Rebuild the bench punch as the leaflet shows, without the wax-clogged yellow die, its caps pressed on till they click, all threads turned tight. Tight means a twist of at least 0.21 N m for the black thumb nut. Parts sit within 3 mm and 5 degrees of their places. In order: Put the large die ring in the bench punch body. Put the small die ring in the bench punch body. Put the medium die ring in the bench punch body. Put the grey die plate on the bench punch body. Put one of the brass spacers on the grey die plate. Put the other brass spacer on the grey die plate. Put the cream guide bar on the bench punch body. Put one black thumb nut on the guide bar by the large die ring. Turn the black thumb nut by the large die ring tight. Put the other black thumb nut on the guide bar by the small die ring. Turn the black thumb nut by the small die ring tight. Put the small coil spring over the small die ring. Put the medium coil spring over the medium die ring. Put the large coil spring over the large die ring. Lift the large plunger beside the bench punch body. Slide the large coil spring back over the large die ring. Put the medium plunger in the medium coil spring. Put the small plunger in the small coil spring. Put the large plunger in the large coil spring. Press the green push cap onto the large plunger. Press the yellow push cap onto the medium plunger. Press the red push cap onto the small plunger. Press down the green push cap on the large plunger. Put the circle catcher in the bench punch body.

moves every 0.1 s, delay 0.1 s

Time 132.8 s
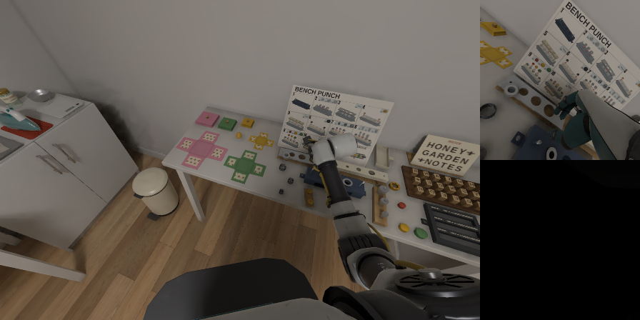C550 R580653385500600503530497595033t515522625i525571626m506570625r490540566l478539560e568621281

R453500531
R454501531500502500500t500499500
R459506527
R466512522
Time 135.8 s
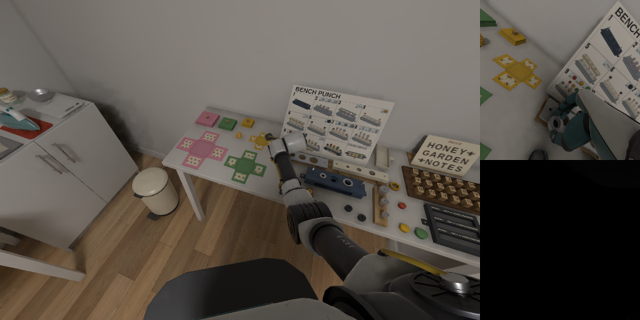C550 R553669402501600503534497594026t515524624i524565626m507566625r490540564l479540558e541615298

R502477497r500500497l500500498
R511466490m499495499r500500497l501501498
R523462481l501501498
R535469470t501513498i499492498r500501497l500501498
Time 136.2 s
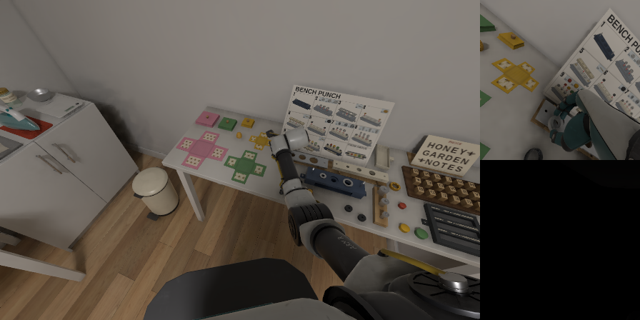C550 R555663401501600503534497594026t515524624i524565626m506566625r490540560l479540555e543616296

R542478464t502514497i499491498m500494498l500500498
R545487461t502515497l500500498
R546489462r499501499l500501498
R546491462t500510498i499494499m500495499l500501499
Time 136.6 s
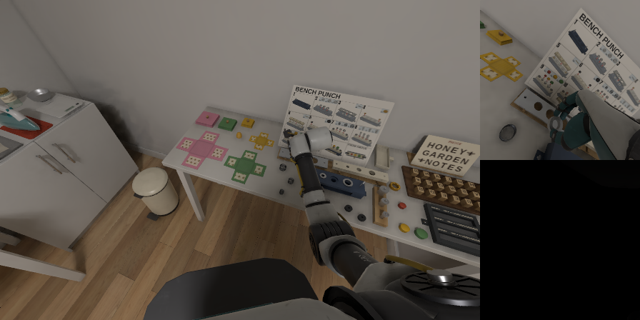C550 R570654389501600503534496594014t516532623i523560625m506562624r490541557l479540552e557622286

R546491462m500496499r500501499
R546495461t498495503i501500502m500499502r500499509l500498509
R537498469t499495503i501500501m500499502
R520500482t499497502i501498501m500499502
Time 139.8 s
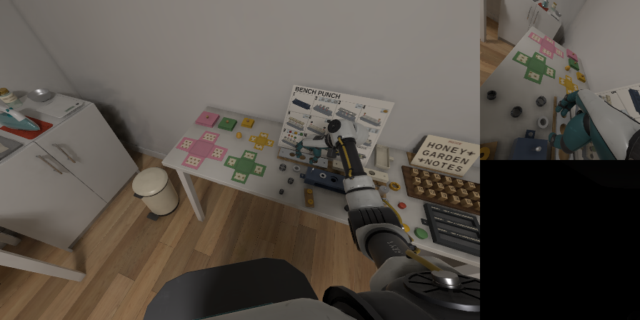C550 R567655385498600501421497561041t515519624i523575625m506575625r490540566l479539560e575610293

R489527503
R495520501501500500500
R499511498
R500505499
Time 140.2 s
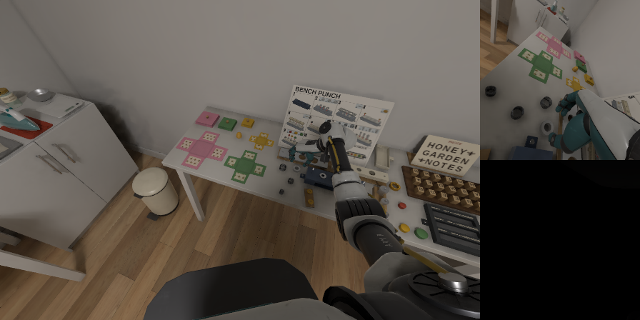C550 R563665387497600501418497557041t515519624i523575625m506575625r490540566l479539560e569609297

R500500499
hold
hold
hold
R500506498
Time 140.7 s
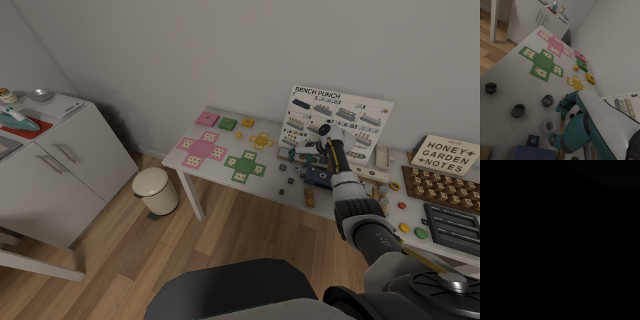C550 R563667387497600502418497557041t515519624i523575625m506575625r490540566l479539560e569609298

R500514498
R499520498
R499517499t500506500i500495500m500495500
R499511499
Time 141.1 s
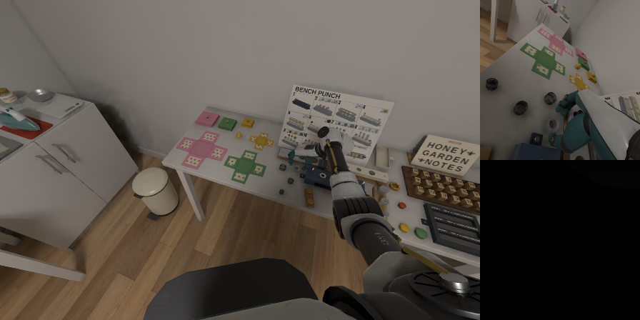C550 R563671387497600502418497557041t515519624i523575625m506575625r490540566l479539560e568609299

Rt500506500i500495500m500495500
Rt500504500i500495500m500495500
Rt500504500i500495500m500495500
Rt500499500i500499500m500495500
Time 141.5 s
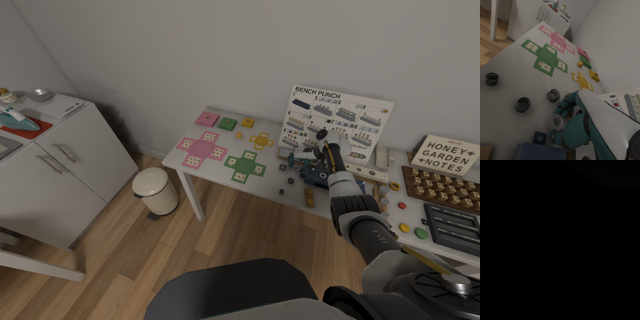C550 R563675387497600502418497557029t515525624i523569625m506569625r490540566l479539560e567608300

Ri500501500m500495500
Rt500506499i500496499m500498499r500500499l500500499
Rt501513497i500494498m500497498r500500497l500500497
Rt501511498i500495499m500499499l501500497
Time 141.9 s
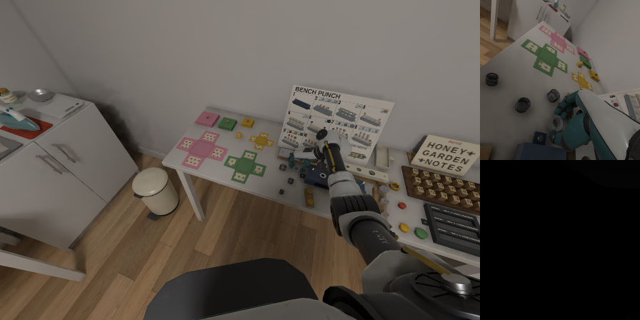C550 R563675387497600502418497557028t515524625i524568626m506565626r490540566l478539560e567608300

Rt501511498i499495499m500497499r500500497
Rm500496499r500500497l501501497
Ri499494499m500495498
Rr500500497
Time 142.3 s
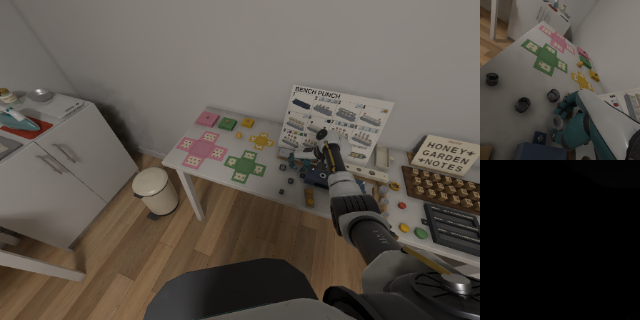C550 R563675387497600502418497557026t515526624i524568625m506566625r490540562l479540556e567608300

Rt501511497r500501497l500500498
Ri499493498l500500498
R499492498r500501497l500500498
R500483498l500501498
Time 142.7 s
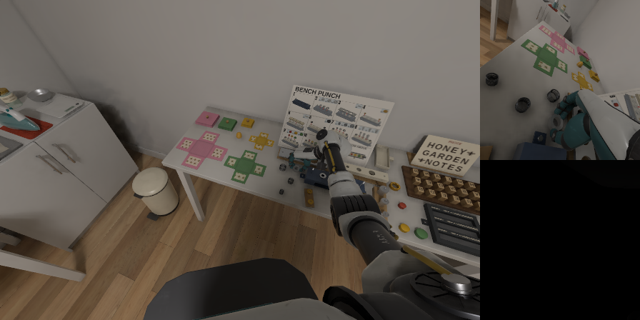C550 R563675387497600502418497557026t515526624i524568625m506566625r490541559l479540553e567608300

R505472499500502500500t501512497r500501498
R512465499500505500500
R519466500500510500500
R524475499500515500500t501513497r499502499l500501499
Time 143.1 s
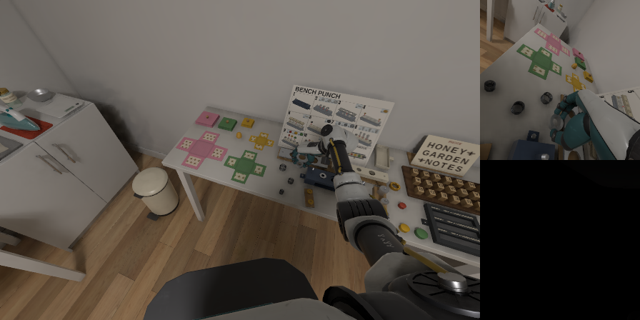C550 R566665387498600502420497560026t515526624i524567625m506566625r490542556l478541551e570609297

R528485500500519500500
R530491499500520500500m500495498
R532494497500520500500
R531495493500521500500i499493498
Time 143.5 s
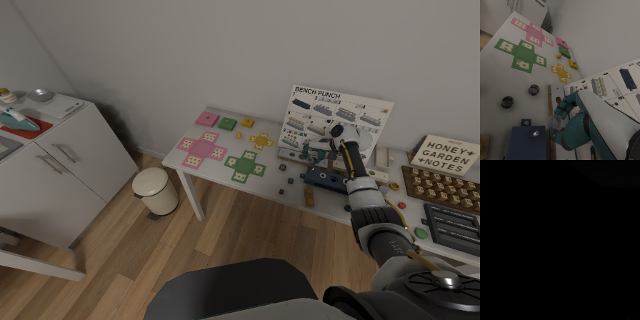C550 R577660387498600502436497577025t515526624i524567625m506566625r490543556l478542550e577610292

R529495489500521500500t502514496
R526494485500520500500
R523495480500520500500
R520495475500521499500
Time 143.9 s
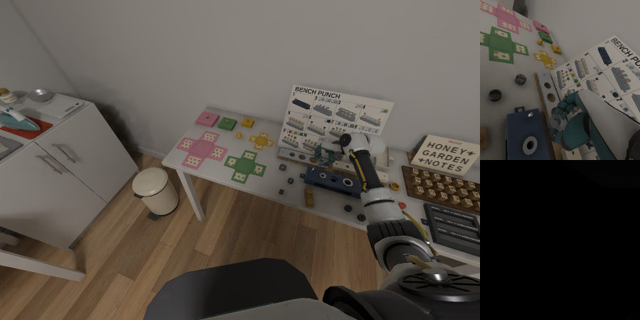C550 R588659383498600502459497591025t515526624i524568625m506566625r489543556l478542550e585610284

R517495471500521499500
R515495469500520500500
R514499470500519500500
R512504474500517500500
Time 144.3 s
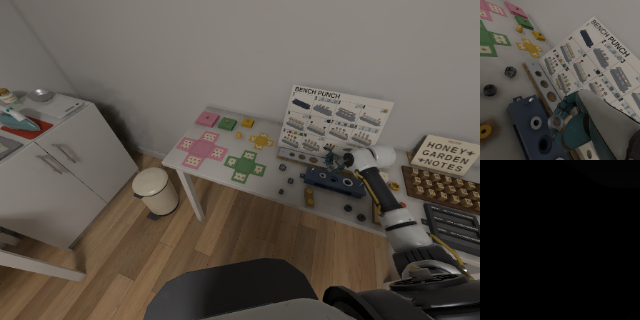C550 R595657373500600503484497599025t515527624i524568625m506566625r489543556l478542550e594610270

R509509480500513500500
R504513489
R501513495
R499509499
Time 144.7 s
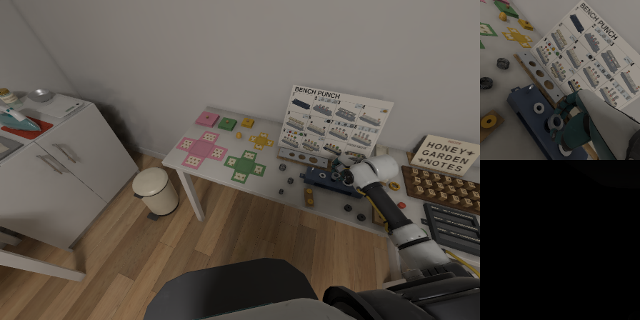C550 R598661367500600503499497600025t515527624i524568625m506566625r489543556l478542550e598609261

hold
R499500500
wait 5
R498498500
hold
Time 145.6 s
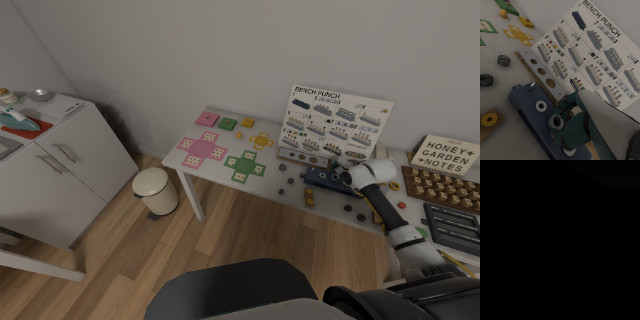C550 R598664367500600503499497600025t515527624i524568625m506566625r489543556l478542550e597611261

hold
hold
R500500500501501501500i499491498m500494498
R500502499501501502500
R500503499501500502500
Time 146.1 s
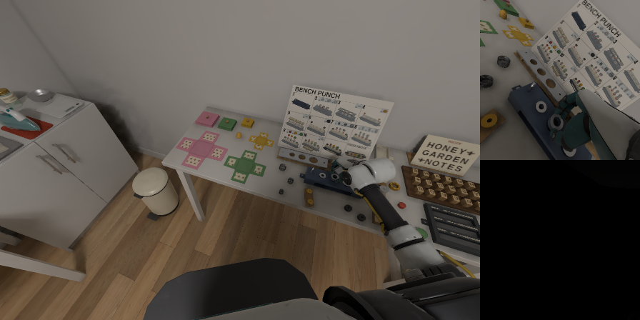C550 R598664367499600503499497600025t515526624i524568625m507566625r489543556l478542550e597611261

R500502499
hold
R499500499
hold
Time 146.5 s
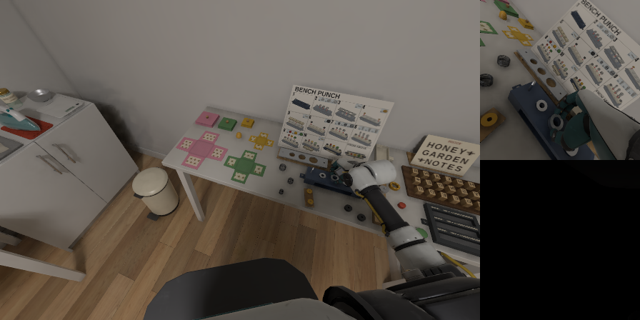C550 R599665367498600504499496600025t515526624i524567625m507566625r489543556l478542550e597611260

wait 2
Rt501511498i499494499m499496499
Rt500504500i500498500m500499500
Rt500499500i500501500m500501500
Rt500497500i500503500m501503500
Rt500495500i500505500m500505500
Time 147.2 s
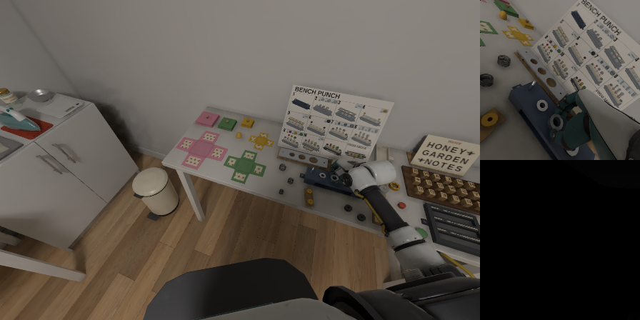C550 R598665367498600504499496600027t515525624i525569626m506567625r489543556l478542550e597611260

R499498500t500494500i500505500m500507500r500498504l500498503
R499493500t500496500i499503500m500505500r500499503l500499503
R499488500m500502500r500498507l500499504
R499484500r500499504l501499502
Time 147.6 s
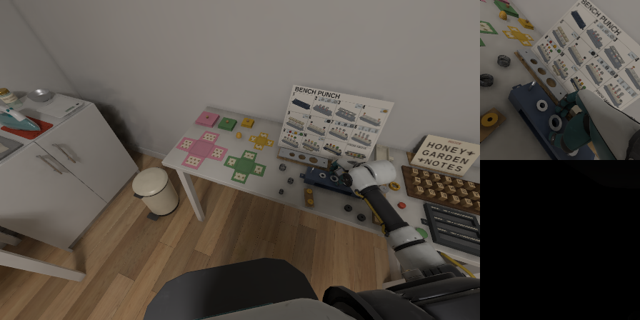C550 R598665367498600504499496600039t515520624i524574626m507574625r490542558l478541553e597611260

R499485499l501498504
R499489499r500500502
Rl501499503
Rr500500502
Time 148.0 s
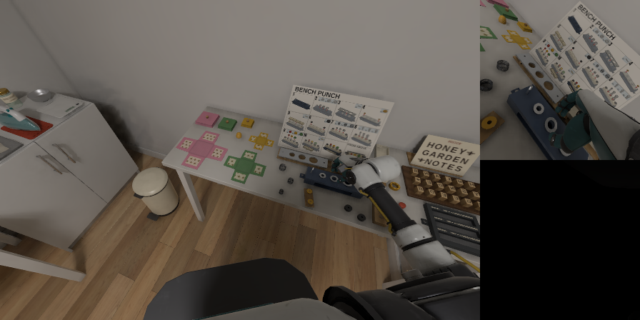C550 R599660367498600504499496600039t515519624i524574626m507574625r490541563l478539557e600608260

Rr500500502l501500502
hold
Rr500499501
hold
R496498504500502500500t500489500i500512500m500512500
R491498511500504500500t500486500i500514500m500514500
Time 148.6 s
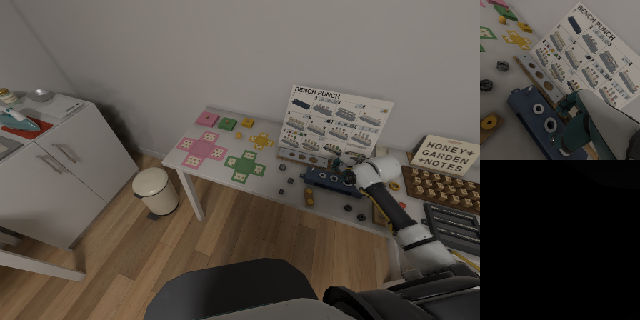C550 R598660367498600504499496600040t515519624i524574626m507574625r490540566l479539560e600608260

R483498522500506500500
R476497533500509499500
R470496541499511499500
R466495546499513499500
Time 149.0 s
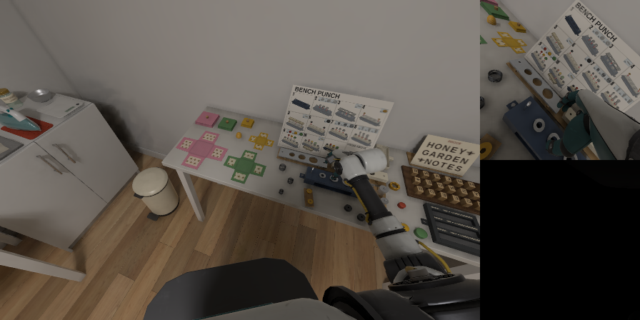C550 R592659376498600504508496600067t515506624i524588626m507587625r490540566l479539560e590614267

R465495547499513499500
R466496546499513498500
R468499543499512498500
R471506538499511499500
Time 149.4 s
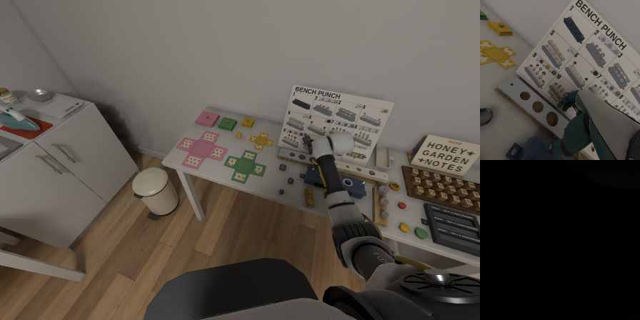C550 R580658393500600502524498597067t515505624i524588626m507588625r490540566l479539560e568618286

R479511526500508499500
R488514513
R496511503501502499500
R500507499
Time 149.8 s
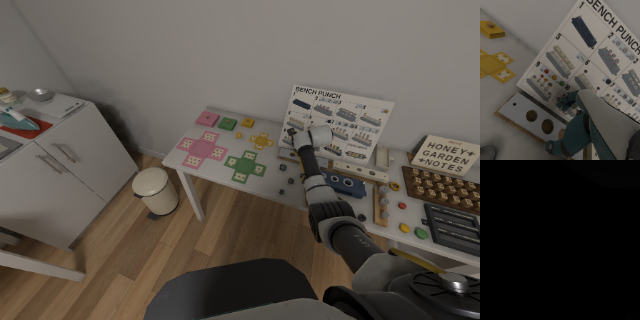C550 R573663401500600501533499594067t515505624i524588626m507588625r490540566l479539560e555614298

hold
hold
hold
hold
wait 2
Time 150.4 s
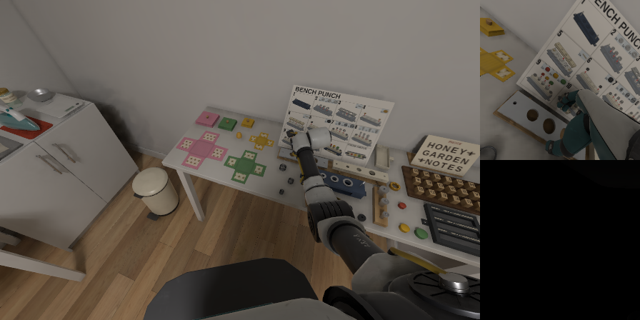C550 R573664402501600502533498594067t515505624i524588626m507588625r490540566l479539560e554614298

R500498498
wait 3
R500506498
R501514497
R500520497
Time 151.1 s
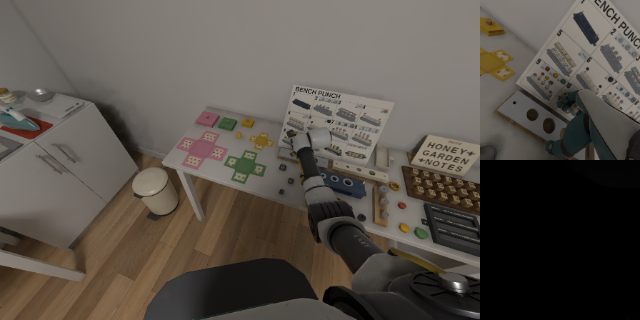C550 R573665402501600502533498594067t515505624i524588626m507588625r490540566l479539560e554614298

R499518498t500506500i500496500m500495500
R499511499
Rt500506500i500496500m500495500
Rt500505500i500496500m500495500
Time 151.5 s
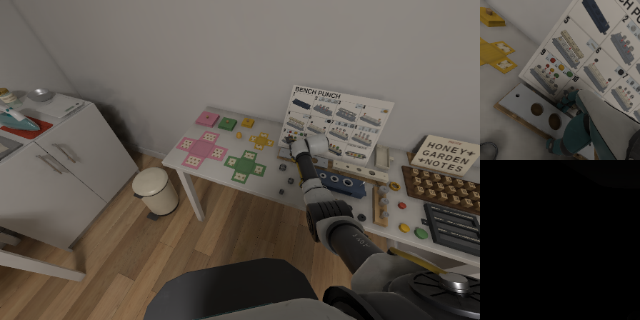C550 R574673401501600502533498594060t515509624i524585626m507584625r490540566l479539560e553614298

Rt500504500i500496500m500495500
Rt500504500i500495500m500499500
Rt500499500i500495500
R499498499t500504500i500499500m500497500
Rt501512499i500496500m499493499r500501498l500501498
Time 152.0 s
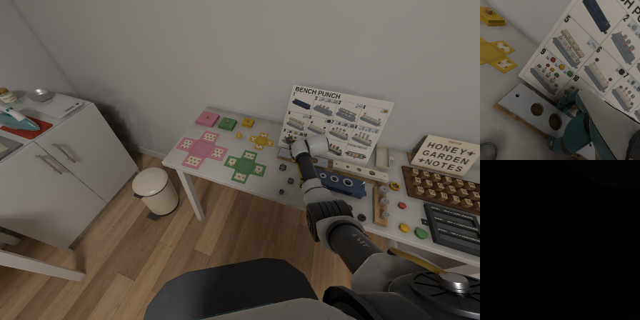C550 R574673401501600502533498594054t515512624i524580626m507581626r490540566l479539560e553614298

Rt501521497i499492499m499490498r500500497l500500497
Rt501521497i499491499
Rt501522496i499489498m500488497r500500497l501500497
R499496499r500500497
R500486497l501501498
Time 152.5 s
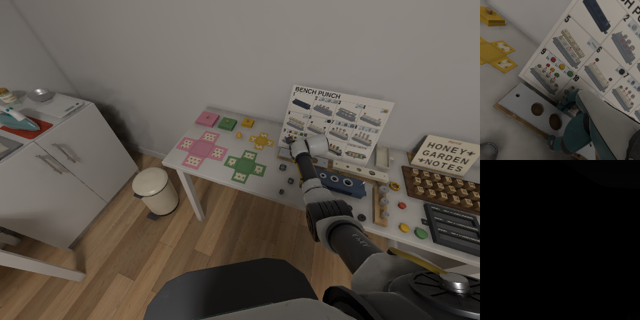C550 R574673401501600502533498594051t515514624i523580626m506580625r490540563l479539556e553614298

R503475494r500501497l500500498
R513465482
R522462468r500501497l500500498
R531464456
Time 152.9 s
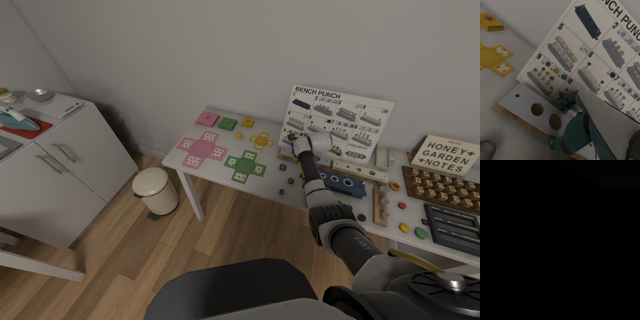C550 R575666399501600502534498594050t515514624i523579625m507580625r490541559l479539554e556616295

R533467452
R534472450r500501498l500501499
R534474451
R533482452
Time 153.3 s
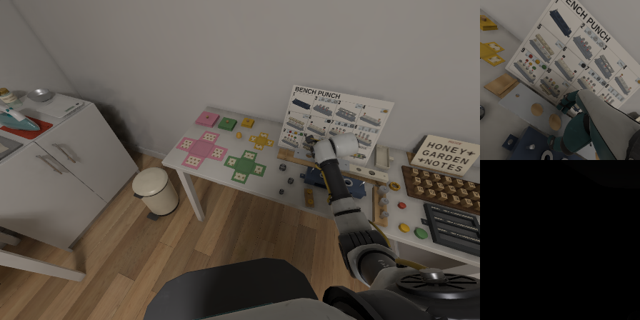C550 R587654383501600503534497594050t515514624i523579625m507579625r490541557l479540552e574620279

R530492456
R519505470r499501499l500501499
R509513484
R501513496
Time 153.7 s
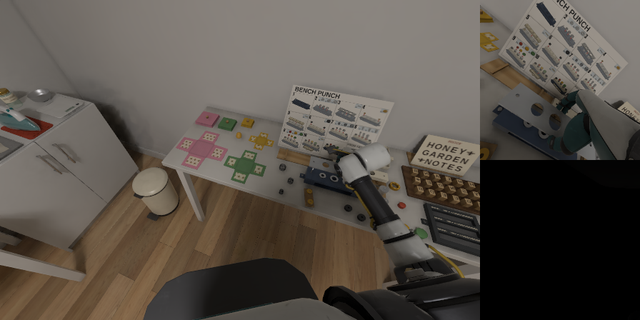C550 R598651367501600502533497594050t515514624i523579625m507579625r490542556l478541551e595612263

R499507500
hold
R499500500
hold
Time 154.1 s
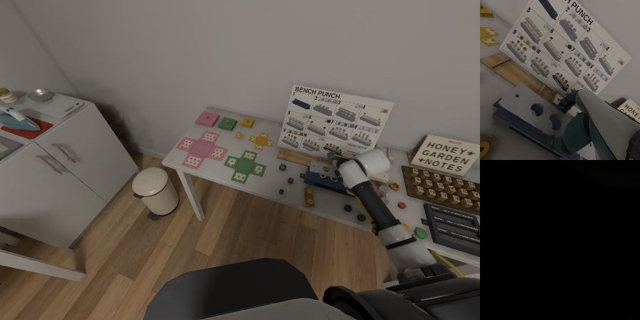C550 R599655366501600502533498594050t515514624i523579625m507580625r489543555l478542551e594613261

hold
hold
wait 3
R498498501
hold
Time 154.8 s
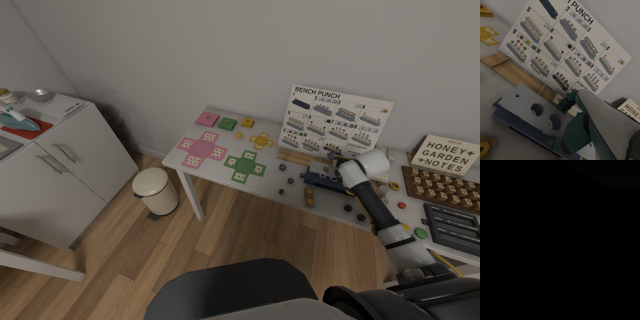C550 R599655366501600502533498594050t515514624i523579625m507580625r489543555l478542551e594613261

hold
hold
R500499499499500500500
R501501499
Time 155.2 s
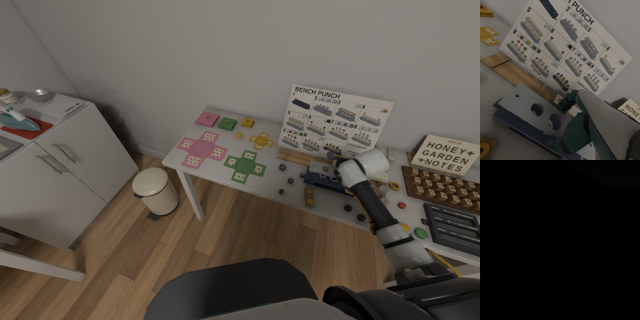C550 R599655367501600502533498594050t515514624i523579625m507580625r489543555l478542551e594613262

R500502499
R499502500
R499502500
R499503500
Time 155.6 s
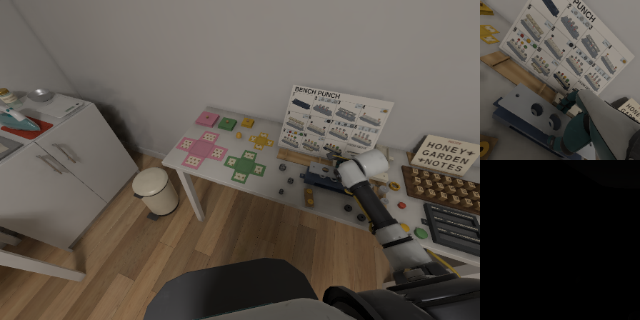C550 R599657367500600501533499594050t515514624i523579625m507580625r489543555l478542551e593614262

R499502499
hold
hold
hold
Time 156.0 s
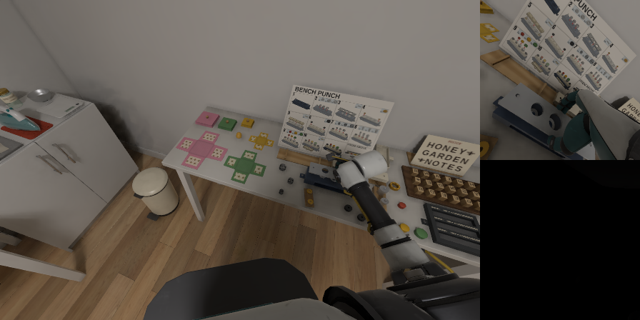C550 R599658367500600501533499594050t515514624i523579625m507580625r489543555l478542551e592614262

R499504500
R499510500
R499514499
R499513499
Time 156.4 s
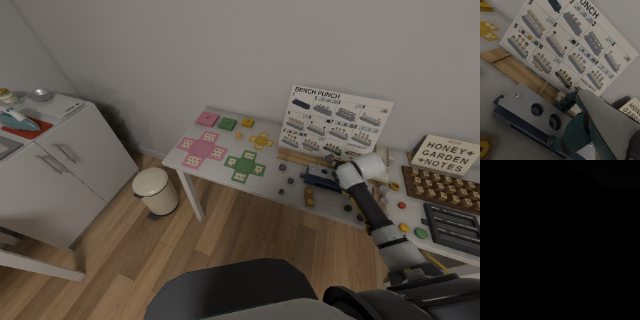C550 R599660367501600501533499594050t515513624i523579625m506579625r489543555l478542551e591615262

R500514498
R500514498
R500506499i499488499m500487498
R500501499
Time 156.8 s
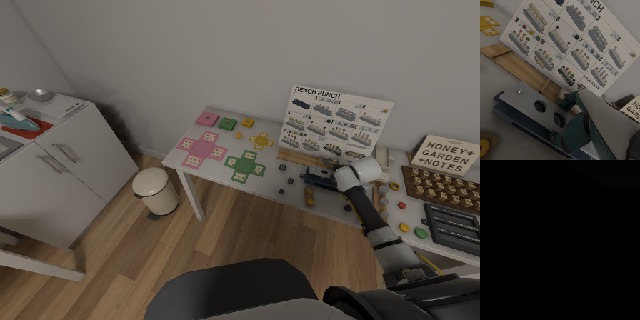C550 R599665366500600501533499594037t516524623i523576625m506575625r489543555l478542551e589617262

R500499500
R499498501
hold
R498498500
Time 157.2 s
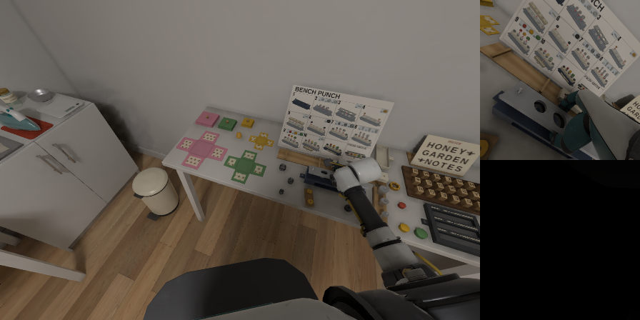C550 R599665367501600501533499594036t515523623i523575625m507573625r489543555l478542551e589617262

R497499499
hold
R498499498
R500499498
hold
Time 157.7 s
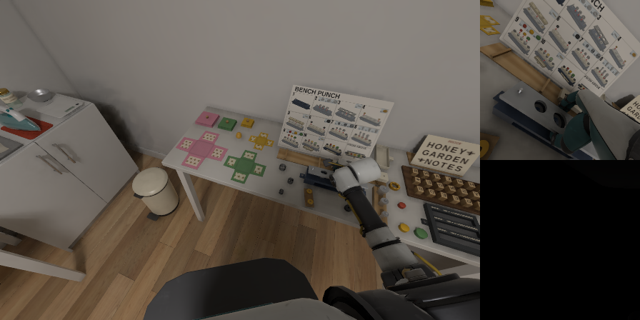C550 R599666367501600501533499594036t515523623i523575625m507574625r489543555l478542551e588617262

R501499499
R500499500
R499499501
hold
R498499500
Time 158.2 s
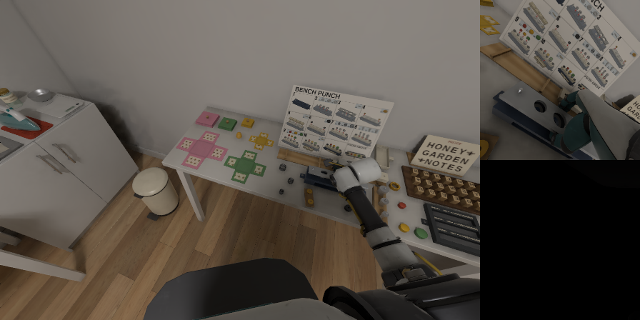C550 R599666367501600501533499594036t515523623i523575625m507573625r489543555l478542551e589617262

hold
R499499499t500510499i500492499m499493498
Rt500503500i500497500m500498500
Rt500499500i500501500m500501500
R499499499499500500500t500497500i500503500m500503500
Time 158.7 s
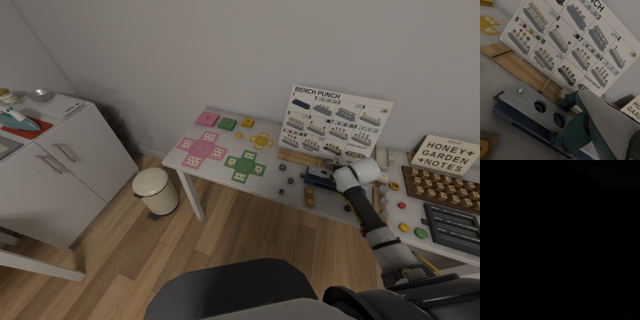C550 R599666367501600501533499594037t515522623i523575626m506574625r489543555l478542551e589617262

Rt500496500i500505500m500505500
Rt500488501i500510500m500512500r500499504l501499504
Rt500486501i500511500m500513500l500499503
R499495500t500487501m500512500r500498507l501498506
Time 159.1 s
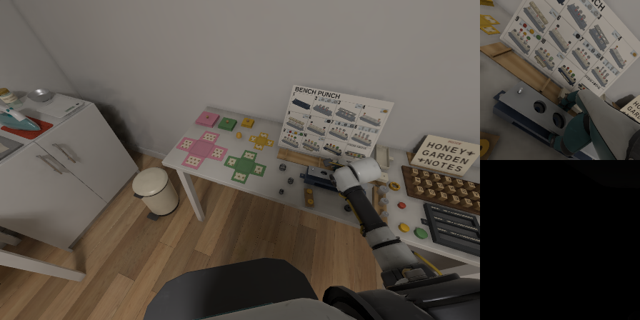C550 R599666367501600501533499594049t515516623i523581626m507579625r489542556l478541551e589617262

R499491501t500496501i500500499m500504500r500499503l500499503
R499487500t500502500i500497500m500498500
R499488500m500496500r500500502l500500502
R499491499r500501503
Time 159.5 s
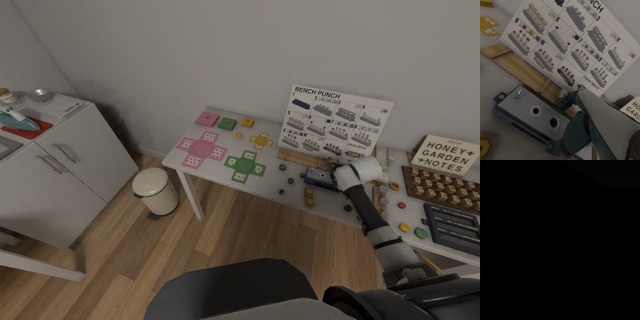C550 R599663367500600501533499594067t515506625i523586625m507589625r490541562l478539556e589616262

R499495500m500498500r500500502
Rr500500502l501500502
R499498500
hold
